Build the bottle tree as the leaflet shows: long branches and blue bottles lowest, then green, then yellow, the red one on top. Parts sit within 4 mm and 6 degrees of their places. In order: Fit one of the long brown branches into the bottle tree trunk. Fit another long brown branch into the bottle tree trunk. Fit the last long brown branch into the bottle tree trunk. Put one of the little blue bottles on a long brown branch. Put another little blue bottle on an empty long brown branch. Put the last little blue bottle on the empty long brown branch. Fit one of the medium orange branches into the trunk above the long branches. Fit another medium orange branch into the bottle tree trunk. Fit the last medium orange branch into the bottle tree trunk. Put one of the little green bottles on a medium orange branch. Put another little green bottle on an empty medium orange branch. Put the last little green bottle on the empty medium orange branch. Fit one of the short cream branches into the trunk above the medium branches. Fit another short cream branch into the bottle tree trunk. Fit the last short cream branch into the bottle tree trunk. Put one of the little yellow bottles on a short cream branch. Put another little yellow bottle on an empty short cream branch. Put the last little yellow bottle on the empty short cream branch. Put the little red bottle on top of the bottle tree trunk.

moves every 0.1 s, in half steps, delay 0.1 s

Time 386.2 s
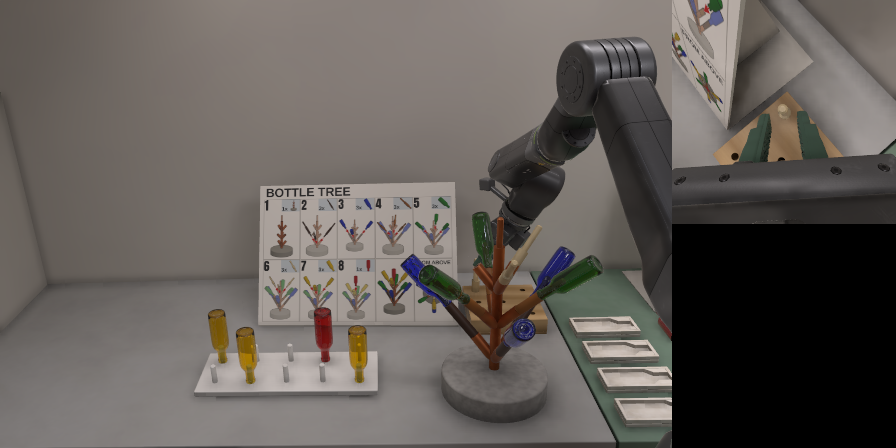C522 R570654564462587532564500577028e590541473

R481536512
R491520505
R498506501
hold
R500498497500500500472
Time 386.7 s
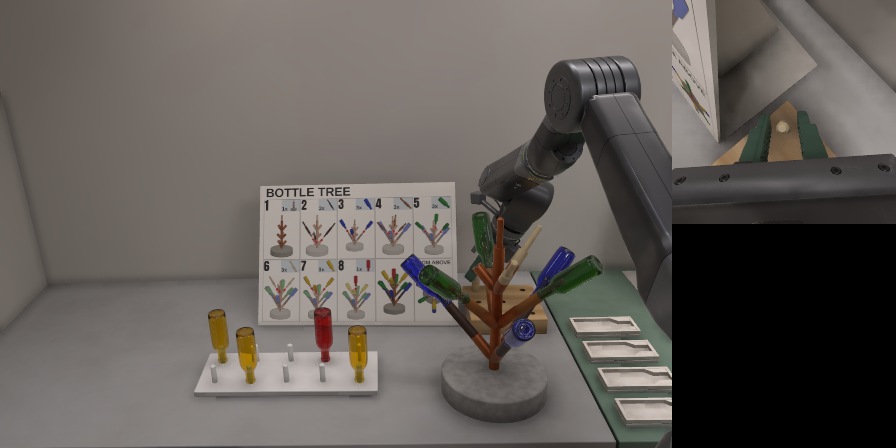C522 R567661567462587532564500577028e587548478

hold
hold
hold
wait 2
R500494497
R500478497
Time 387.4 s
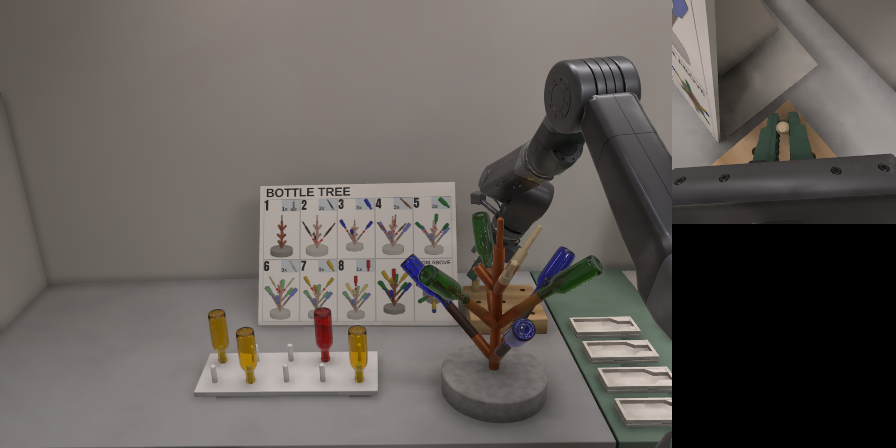C522 R567661567462587532564500577009e587548478

R500458497
R500448497
R499450498
R499468498
hold
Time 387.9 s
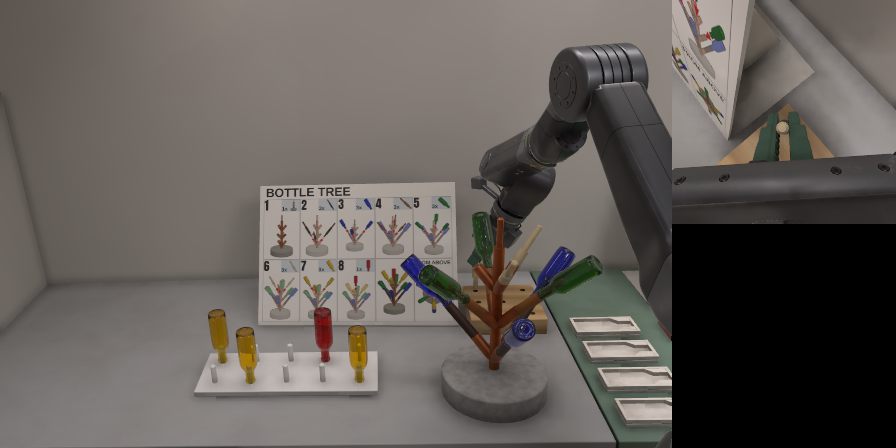C522 R567653567462587532564500576009e588543474

R500496497
hold
R500494497
R504474492499500498500
R509448485499500496500
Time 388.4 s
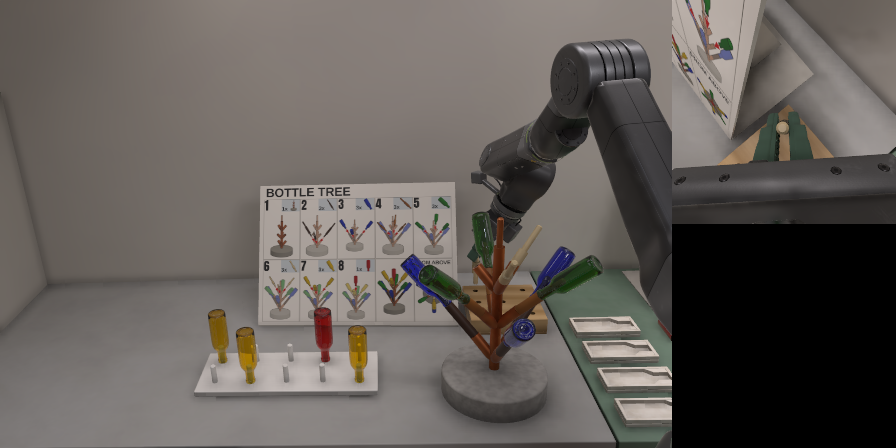C522 R567650567462587532564500577009e588542473

R514422469494502489500
R520406454491502482500
R523400442487500477500
R522404434486500475500
R516408429486502473500
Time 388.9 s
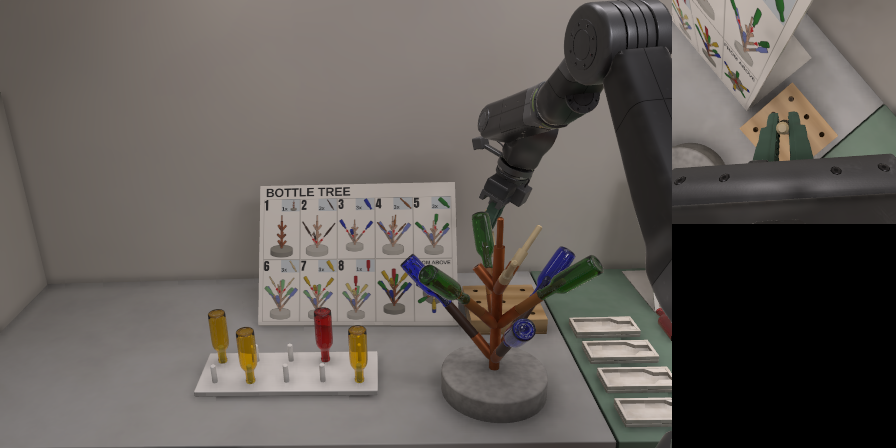C522 R572628556474593525565497576009e588528462

R509410424486502473500
R500412419485500474500
R492416415485500474500
R481426411485500474500
R467434409485502474500
